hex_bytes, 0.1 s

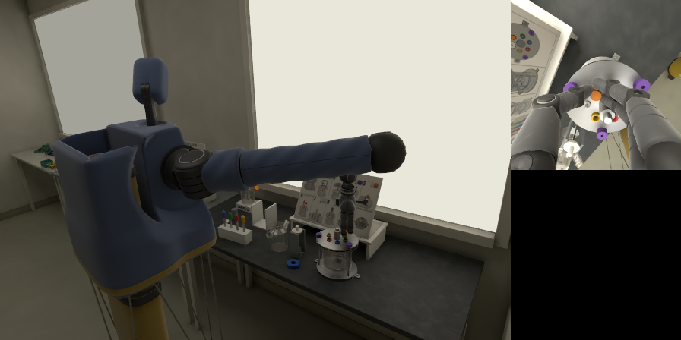R 361 759 1306, 0 100 0, -24 0 -97, 6, tips 0 -17 176, 15 3 175, -15 18 178. Base. Camera 954, -2 33 95, 100 6 0

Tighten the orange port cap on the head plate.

7FF8007F27F5804755F518007D680980080080080081F806800800800
